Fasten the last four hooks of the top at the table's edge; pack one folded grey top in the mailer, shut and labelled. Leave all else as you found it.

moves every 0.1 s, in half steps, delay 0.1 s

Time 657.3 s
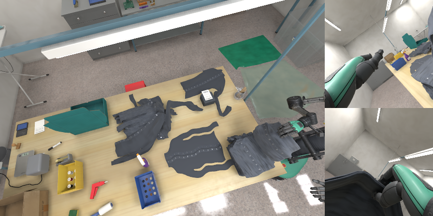C564 R677758316428563470442422476007t516527624i521549625m503548624r487547621l473549609e757800396 L704777237429571499571571501000t564405579i523420605m505416611r487421606l468432591e832760199

B433472513
B430471514
L500498502 B429470514
B429471514
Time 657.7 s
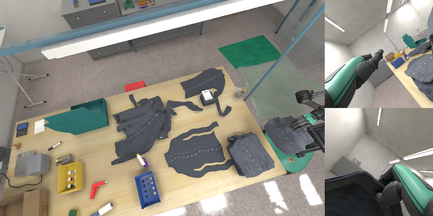C564 R702758327429562467443422474007t516527624i521549625m503548624r487547621l473549609e778800410 L732777249429571496571571503000t564405579i523420605m505416611r487421606l468432591e860760215

Rt500538484i497474485m502489493 B431471513
B432472513
B435473513
Rm500491495r502495498 B439475512
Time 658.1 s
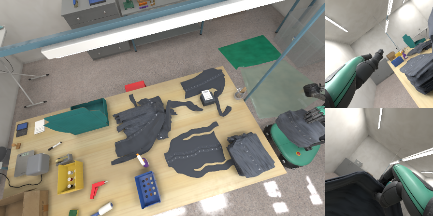C564 R724757338430562465444422472007t516527624i521548625m505548624r487547621l473549609e800800424 L757776261429571494570571506000t564405579i523420605m505416611r487421606l468432591e890760233

B444477511
B449479510
B455481509
B462484508
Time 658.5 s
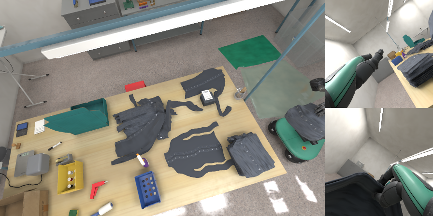C564 R746757349431562463445422470007t515526624i521548625m506548624r488548622l473549609e818800437 L781776273430571492570571508000t564405579i523420605m505416611r487421606l468432591e914760248

B469488506
B477491504
B485494502
hold
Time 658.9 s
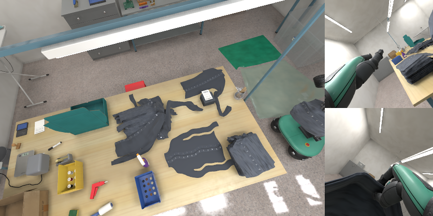C564 R759757357432562461446422469007t515526624i521548625m506548624r488548622l473549609e828800445 L796776281430571490570571509000t564405579i523420605m505416611r487421606l468432591e927760258

B499498501
B500496502
B498492503
B496488504
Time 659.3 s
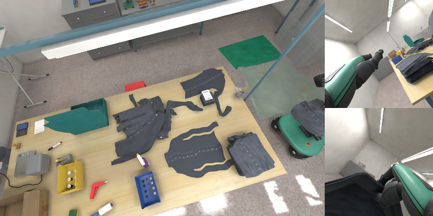C564 R760758357432562461446422469007t515526624i521548625m506548624r488548622l473549609e829800446 L797777282430571490570571510000t564405579i523420605m505416611r487421606l468432591e928760260

B495484505
B494480507
B493477508
B492473509
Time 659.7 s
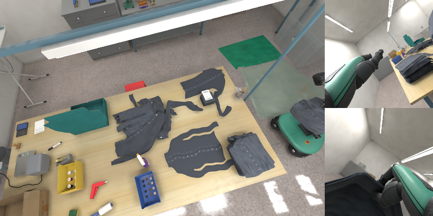C564 R761757361433562460447422468007t515526624i521548625m506548624r488548622l473549609e828800451 L799776287430571489570571511000t564405579i523420605m505416611r487421606l468432591e930760266

B492470510
B491467512
Ri497476486m499490494 B490464513
B489461514
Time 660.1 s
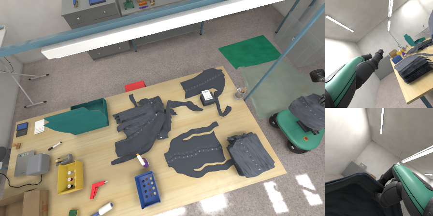C564 R761758369434562458447422466007t515526624i521548625m506548624r488548622l473549609e826800461 L801777295430571487570571513000t564405579i523420605m505416611r487421606l468432591e933760279

B488458514
B487456515
B487453516
B486450518
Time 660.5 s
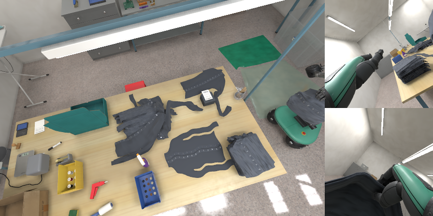C564 R761758380436562456449422464007t515526624i521548625m503548623r488547622l473549609e822800475 L804777308431571484569571515000t564405579i523420605m505416611r487421606l468432591e936760297

B486448518
B485446519
B485444519
Ri497475486m503489493 B484442520
